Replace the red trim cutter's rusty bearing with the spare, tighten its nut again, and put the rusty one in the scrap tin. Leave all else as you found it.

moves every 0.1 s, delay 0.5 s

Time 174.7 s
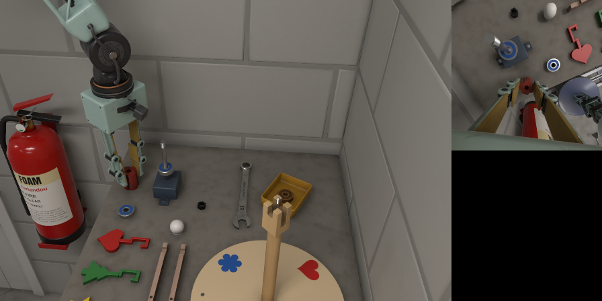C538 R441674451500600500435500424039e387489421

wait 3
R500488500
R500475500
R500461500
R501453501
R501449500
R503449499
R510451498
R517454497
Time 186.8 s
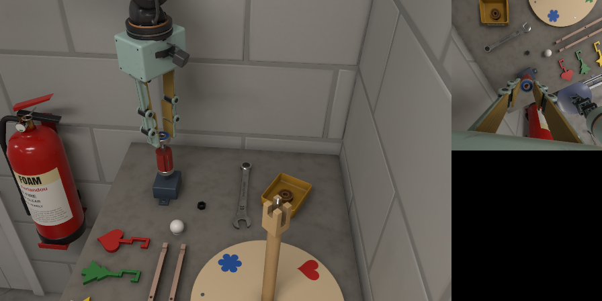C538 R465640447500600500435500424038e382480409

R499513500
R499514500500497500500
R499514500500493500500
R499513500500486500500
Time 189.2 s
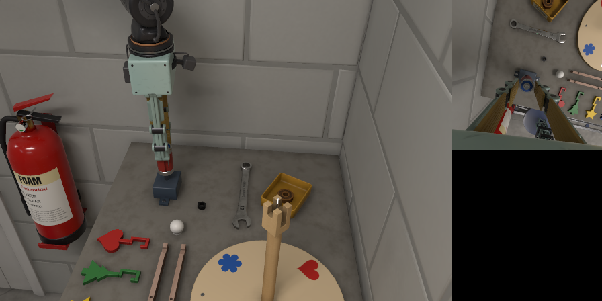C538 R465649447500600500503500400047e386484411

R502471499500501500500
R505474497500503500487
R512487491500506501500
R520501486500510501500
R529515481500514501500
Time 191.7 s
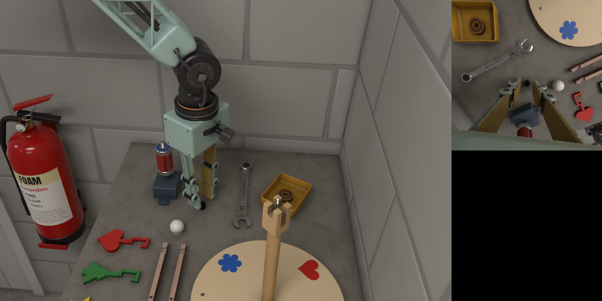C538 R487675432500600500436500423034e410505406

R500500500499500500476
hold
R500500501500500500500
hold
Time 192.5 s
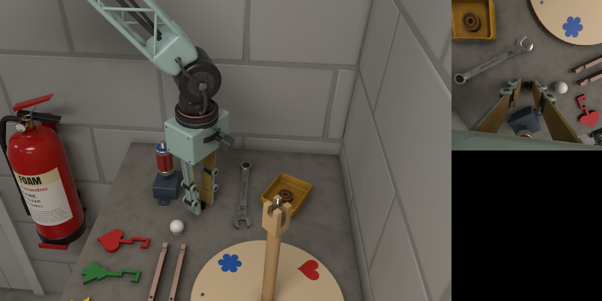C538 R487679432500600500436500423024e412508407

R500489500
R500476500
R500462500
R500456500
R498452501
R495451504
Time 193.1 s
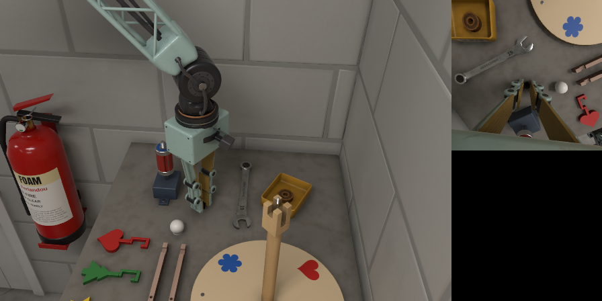C538 R487679432500600500436500423018e411507407

R487455509
R478460515
R470470521
R466478524
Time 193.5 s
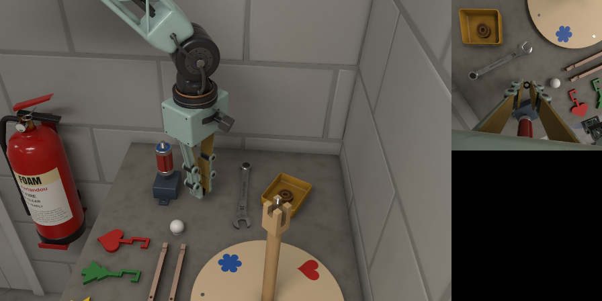C538 R487662432501600500436501423018e403496404

R467485523
R472489520
R481499513
R489507507
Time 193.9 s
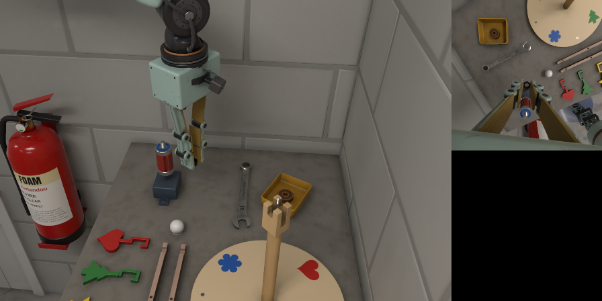C538 R480644437501600500436501423018e390485405

hold
R500502501
R500500500
hold
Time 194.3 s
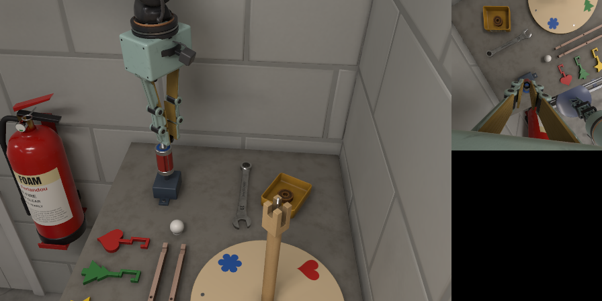C538 R467637446502600499436500423018e381480409

hold
R500501500
R500503501
R500504501
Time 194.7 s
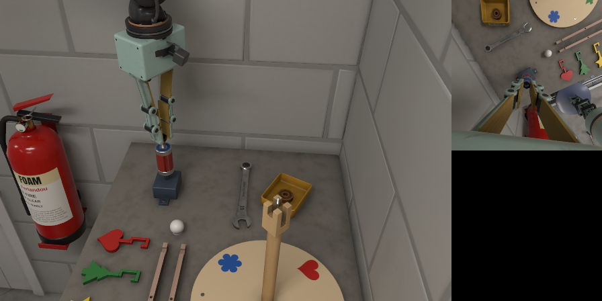C538 R465639448500600500436500423018e382480409

R499504500
R499505499
R500505500
R500507500
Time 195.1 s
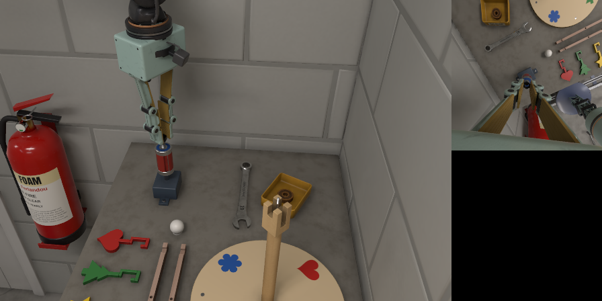C538 R465639448500600500436500423018e382480409

R500507500
hold
hold
hold
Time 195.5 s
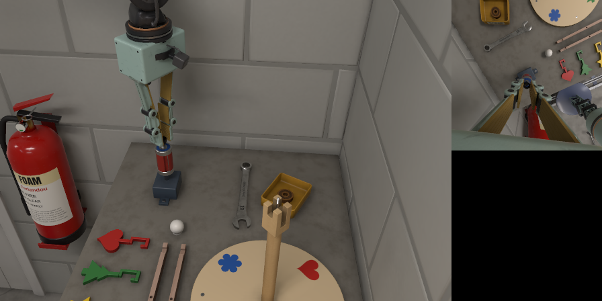C538 R465642448500600500436500423018e383481410

hold
R500502500500503500500
R500502500500517500500
R500502500500532500500
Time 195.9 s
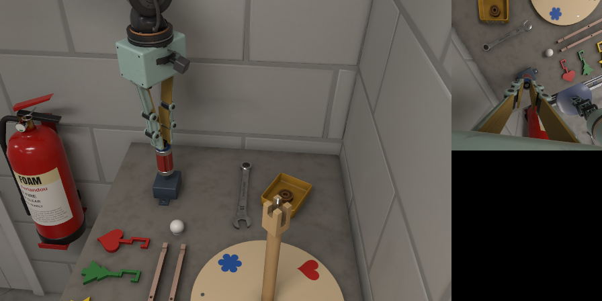C538 R465643448500600500436500423018e384482410

R500502500500539500500
R500502500500541500500
R500502499500541500500
R500502499500540500500
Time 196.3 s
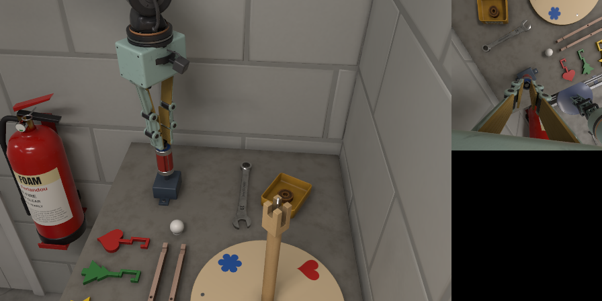C538 R465643448500600500432500426018e384482410

R500502499500540500500
R500502499500541500500
R500502499500541500500
R499502499500541500500
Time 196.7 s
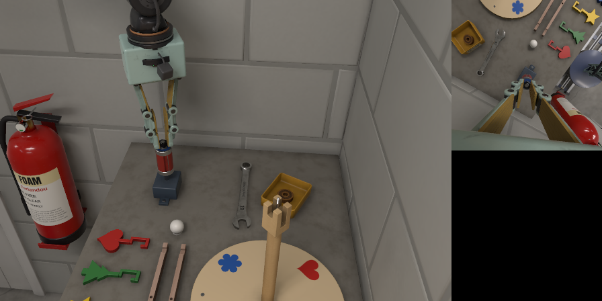C538 R465643448500600500401500483018e384482410

R499502499500541500500
R499502499500540500500
R499502499500540500500
R499502499500541500500
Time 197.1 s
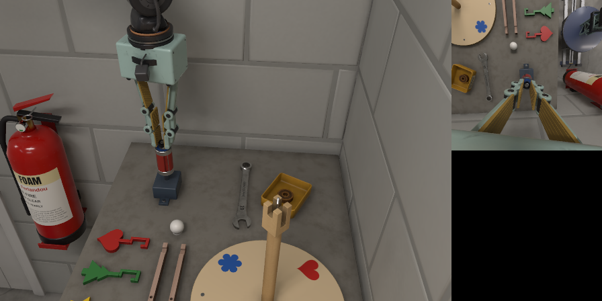C538 R465643448500600500410500543018e384482410

R499502499500541500500
R499502500500541501500
R499502500500540501500
R499502500500540500500
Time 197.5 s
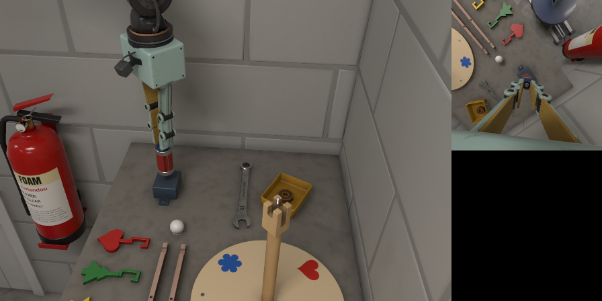C538 R465643448500600500444500583018e384482410

R499502500500541500500
R499502500500541500500
R499502500500541500500
R499502501501541500500
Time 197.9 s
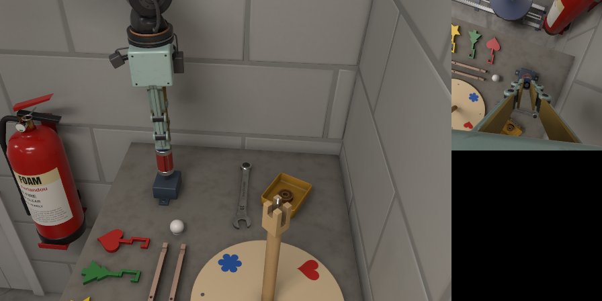C538 R466643447500600500502500600018e384482410

R499502501501540501500
R499502501501540500500
R499502501500541500500
R499502501500541500500
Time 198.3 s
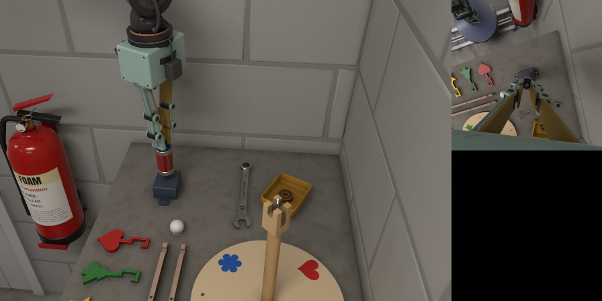C538 R465644447501600500565500576018e384482410

R500502501501540501500
R500502501501541500500
R500502501501541500500
R500502501500541500500
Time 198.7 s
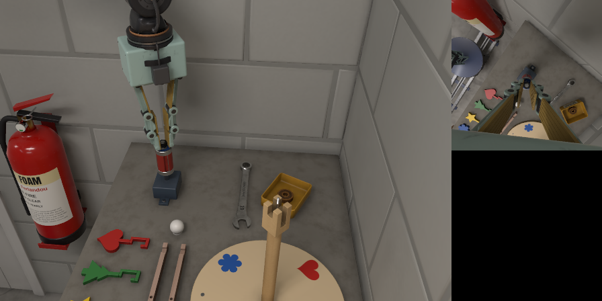C538 R465644447501600500597499525018e384482410

R500502501500539500500
R500502501500526500500
R500502501501511500500
hold
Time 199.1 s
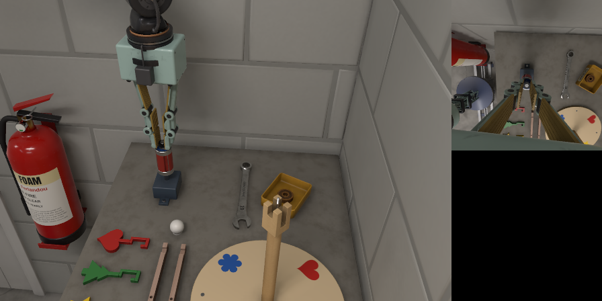C538 R465644447500600500596500472018e384482410

hold
R500500500500500500500
hold
hold
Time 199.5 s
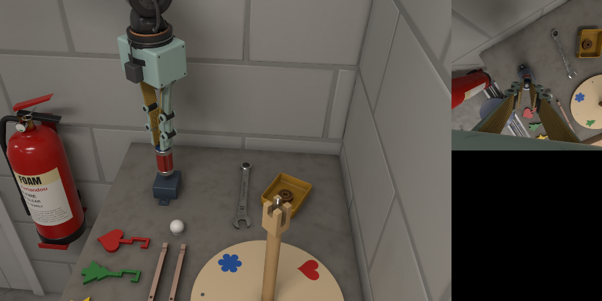C538 R465644447500600500573500432018e384482410

hold
R500500500500500500510
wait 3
R500500500500496500500
R500501501500481500500
R500501501500467500500
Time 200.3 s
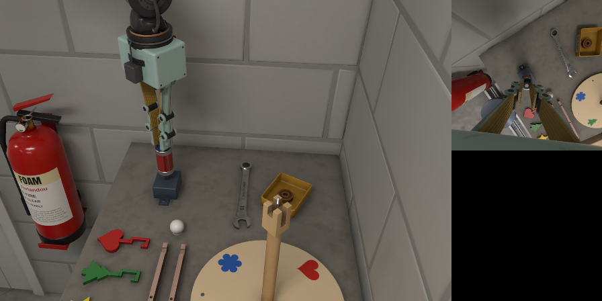C538 R465644447500600500573500432020e384482410

R501501501500460500500
R500500500500459500500
R500500500500460500500
R500500500500460500500
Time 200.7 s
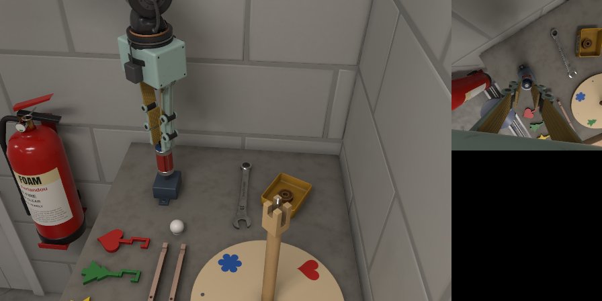C538 R465644447500600500575500433028e384482410

R500500500500459500500
R500500500500459500500
R500500500500460500500
R500500500500460500500
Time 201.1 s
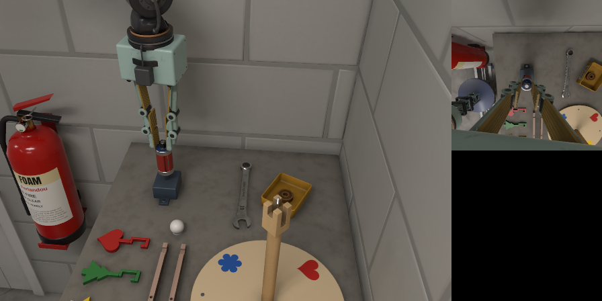C538 R465644448500600500600500491028e384482410

R500500500500460500500
R500499500500460500500
R500500500500460500500
R500500500500459500500
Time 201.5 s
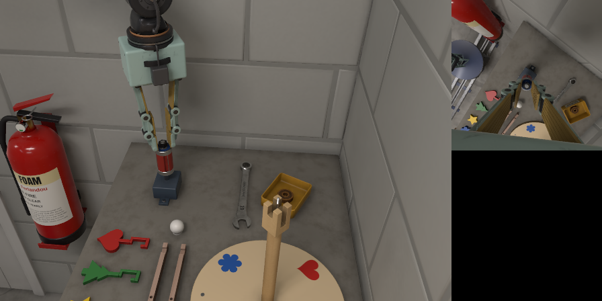C538 R465644448500600500586500550028e384482410

R500500500500459500500
R500500500500460500500
R500500500500460500500
R500500499500459500500
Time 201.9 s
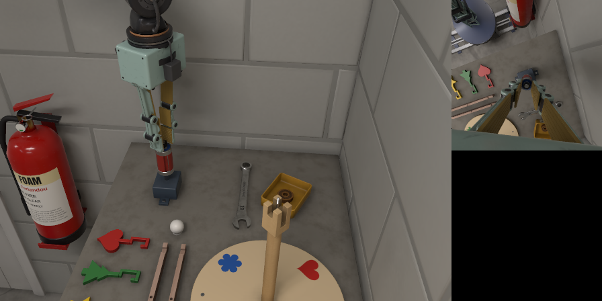C538 R465644448500600500542500591028e384482410

R500500499500459500500
R500500500500460500500
R500500501500460500500
R500500500500459500500
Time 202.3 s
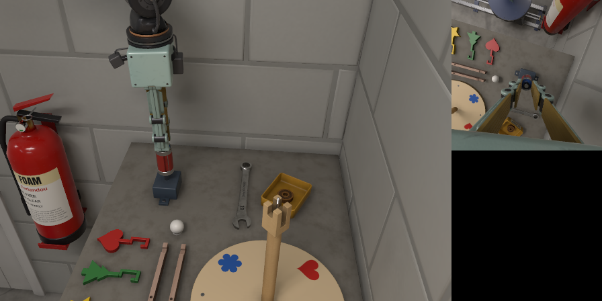C538 R465644448500600500489500599028e384482410

R500500500500460500500
R500500500500460500500
R500500500500460500500
R500500500500459500500
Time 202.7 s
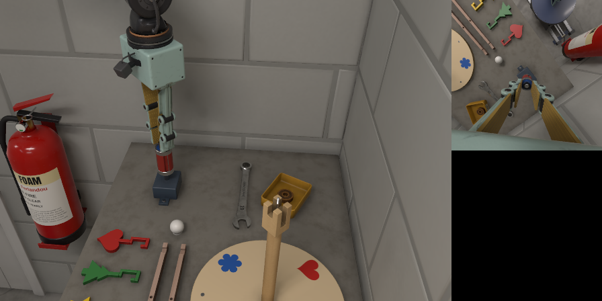C538 R465644447500600500427500569028e384482410

R500500500500459500500
R500500500500460499500
R500500500500460499500
R500499500500460500500
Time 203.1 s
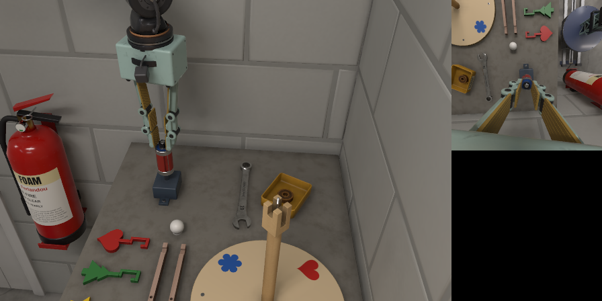C538 R465644447500600500402500521028e384482410

R500500500500460500500
R500500500500460500500
R500500500500459500500
R500500500500466500500
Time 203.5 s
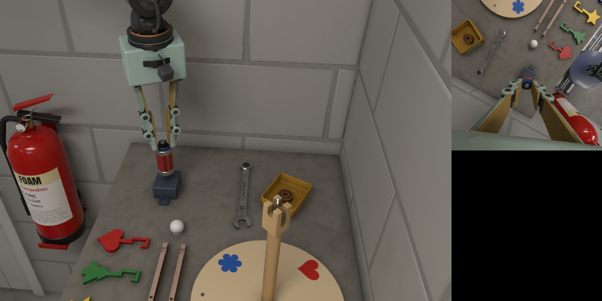C538 R465644447500600500411500454028e384482410

R500500500500482500500
hold
hold
hold
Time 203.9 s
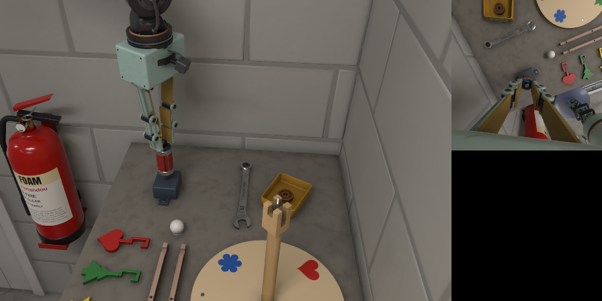C538 R465644447500600500448500415028e384482410

R500500500500500500481
hold
hold
hold
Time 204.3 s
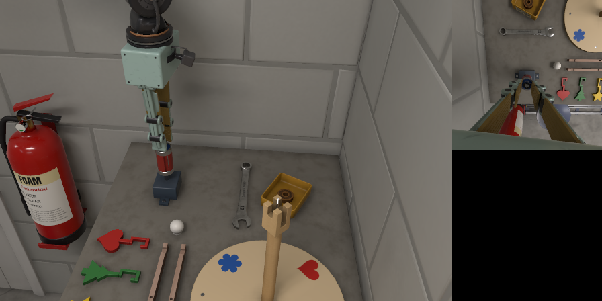C538 R465644448500600500477500403028e384482410

hold
hold
R500500500500507500500
R500500500500522500500
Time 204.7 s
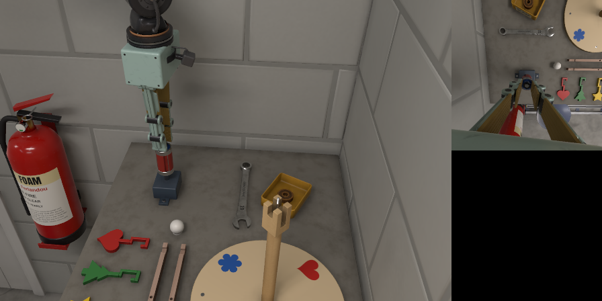C538 R465644448500600500477500403022e384482410

R500500500500535500500
R500500500500540500500
R500500500500541500500
R500500500500541500500
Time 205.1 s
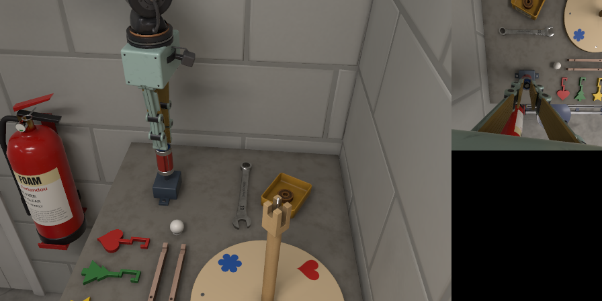C538 R465644447500600500476500403018e384482410

R500500500500540500500
R500500500500540500500
R500500499500541500500
R500500499500541500500
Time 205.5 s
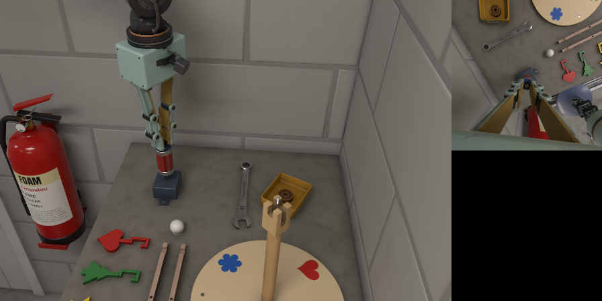C538 R465644448500600500425500434018e384482410

R500500499500540500500
R500500500500540500500
R500500500500541500500
R500500499500541500500
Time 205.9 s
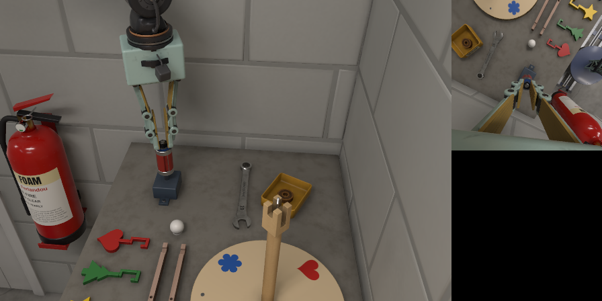C538 R465644448500600500401500489018e384482410

R500500499500540500500
R500500499500540500500
R499500500500541500500
R499500500500541500500
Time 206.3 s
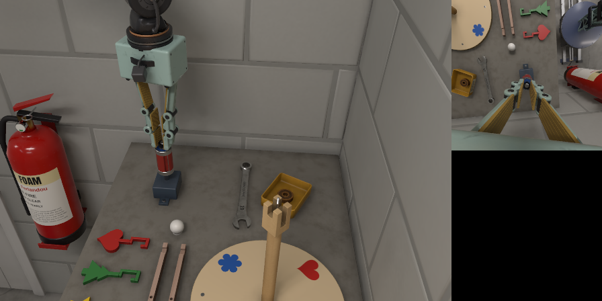C538 R465644448500600500409500542018e384482410

R499500500500540500500
R500500499500540500500
R500500499500540500500
R499500500500540500500
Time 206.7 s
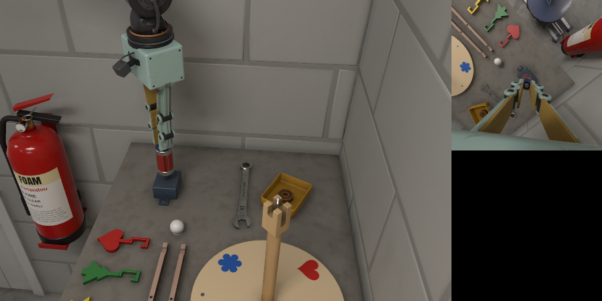C538 R465644447500600500451500587018e384482410

R499500500500541500500
R499500500501541500500
R500500500501540500500
R500500500500540500500
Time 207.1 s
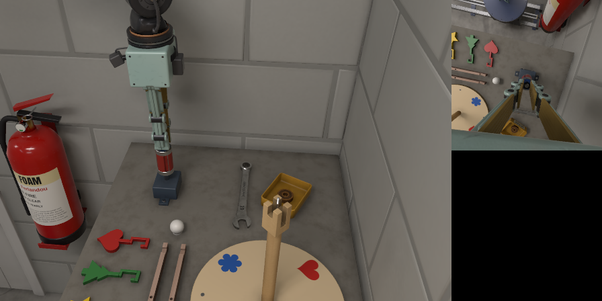C538 R465644447500600500518500598018e384482410

R500500500500541500500
R500500500500541500500
R500500500500540500500
R500500500500540500500
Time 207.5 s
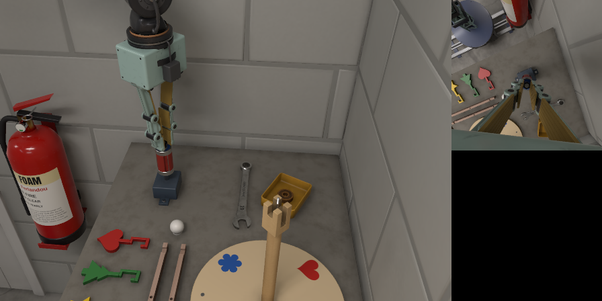C538 R465644447500600500572500570018e384482410

R500500500501541500500
R500500500501541500500
R500500500500540500500
R500500500500540500500
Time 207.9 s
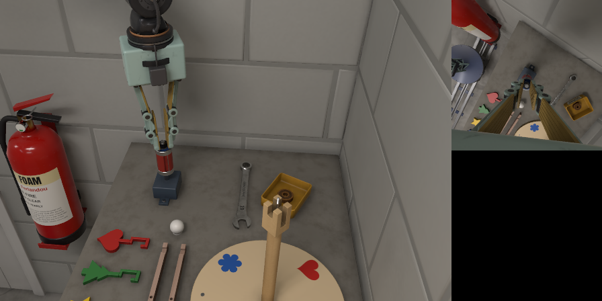C538 R465644447500600499599500515018e384482410

R500500500500531500500
R500500500500515500500
hold
hold
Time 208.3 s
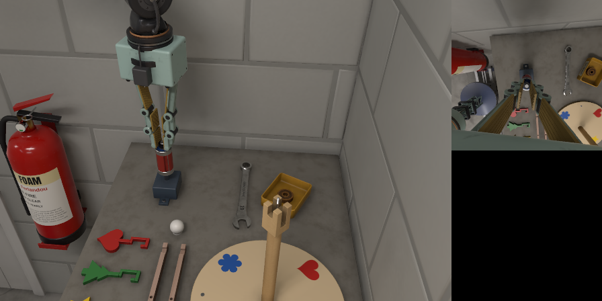C538 R465644447500600500592500462018e384482410

R500500500500500500510
hold
hold
hold
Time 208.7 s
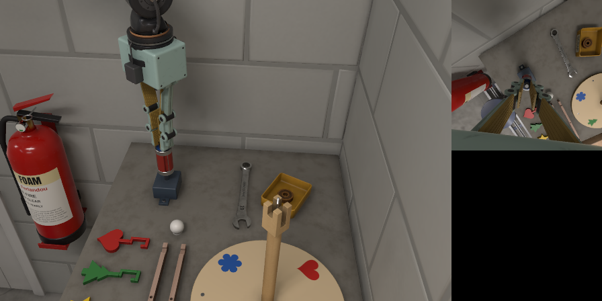C538 R465644447500600500573500431018e384482410

R500500500500497500500
R500500500500483500500
R500500500500467500500
R500500500500460500500
R500500500500460500500
